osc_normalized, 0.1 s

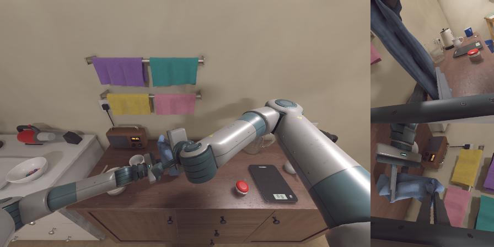R 521 72 443, 78 38 -50, 45 22 87, 7. L 560 32 286, 44 -90 -9, -85 -38 -37, 18. Base. Head 0 35. Camera 144 2 800, 82 0 -58, 0 -100 0

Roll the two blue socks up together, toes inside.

[-0.001, 0.011, 0.030, 0.000, 0.000, 0.000, 0.91, 0.000, 0.000, 0.000, 0.000, 0.000, 0.000, 0.71, 0.000, 0.000, 0.000, 0.000, 0.000]
